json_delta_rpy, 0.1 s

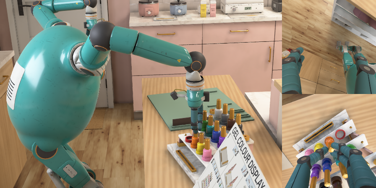R 291 -641 134, 5 3 -100, 61 79 5, 6, tips 0 -11 146, 12 14 147, -12 11 147. L 265 350 218, 0 0 -100, 0 -100 0, 126, tips 0 75 145, 12 -74 147, -12 -74 147. Base. Camera -411 -1786 750, 38 86 -34, 91 -42 -4

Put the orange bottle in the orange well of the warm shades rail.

{"right": {"position": {"x": 0.0, "y": -0.2, "z": 1.7}, "grip": 0.15, "thumb": {"thumb_x": 0.0, "thumb_y": -5.7, "thumb_z": -0.1}, "index": {"index_x": 0.0, "index_y": 4.5, "index_z": -0.2}, "middle": {"middle_x": 0.0, "middle_y": 4.5, "middle_z": -0.2}}}
